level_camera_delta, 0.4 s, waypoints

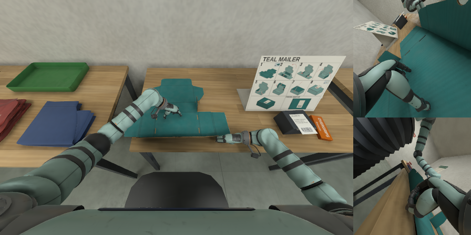R 212 583 223, -49 85 21, -87 -50 -1, 0, tips 14 34 91, 16 43 92, 5 36 63. L -21 584 377, 0 100 0, -98 0 -18, 59, tips 13 10 102, 13 -87 104, 5 -37 63. Base. Head 0 52. Camera 595, 0 84 54, 100 0 0

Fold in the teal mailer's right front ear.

R465484560496496500500t500502498i500497498m500500496 L498511499499500502485t502496501i501513503m500500500 B500500500
